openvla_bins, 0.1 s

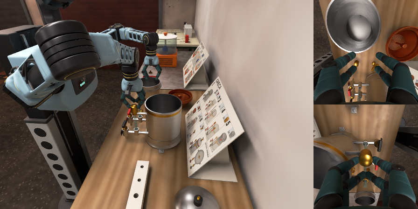R -98 -6 765, 2 76 65, -100 -3 7, 24, tips 19 -20 131, 19 20 131, -19 6 126, -19 -6 126. L -29 -170 1053, 2 84 54, 99 4 -10, 44, tips 19 30 131, 19 -30 131, -19 -30 131, -19 30 131. Base. Camera 634, -2 -84 -55

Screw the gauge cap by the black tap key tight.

130 129 126 128 165 153 20 128 128 128 128 128 128 128 128 128 128 128 128 128 128 128 128 128 128 100 128 128 128 128 128 128 128 128 128 128 128 128 128 128 128
